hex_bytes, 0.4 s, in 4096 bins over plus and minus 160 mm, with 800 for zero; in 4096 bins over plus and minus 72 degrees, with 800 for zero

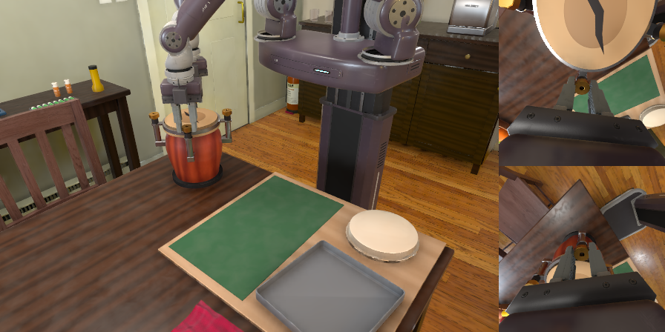R -185 383 1063, 0 100 -1, 94 0 35, 28. L -174 382 855, 0 100 0, 100 0 4, 28. Base. Camera 597, -1 51 86, 100 3 0

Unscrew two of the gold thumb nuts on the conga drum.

8007FF8007F8802242FEC8037FE7FC7FC804243FFF800800800
